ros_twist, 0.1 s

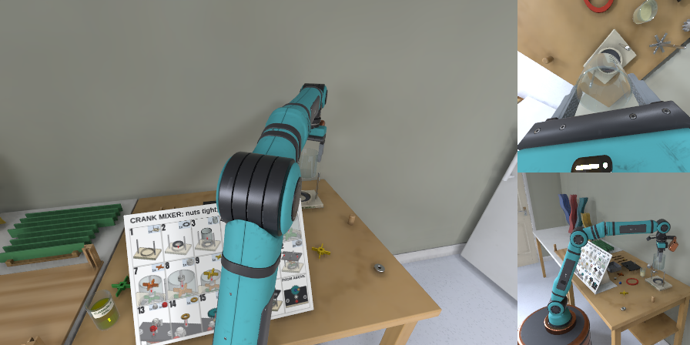R 802 -205 1026, -1 0 -100, 38 92 0, 84. Base. Camera -37 -81 1393, 88 7 -47, 7 -100 -1

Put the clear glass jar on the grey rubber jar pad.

twist: {linear: {x: 0.019, y: 0.007, z: -0.217}, angular: {x: 0.00, y: 0.00, z: 0.00}}
gripper: {position: 0.074}
cmd_vel: {linear: {x: 0.000, y: 0.000}, angular: {z: 0.00}}
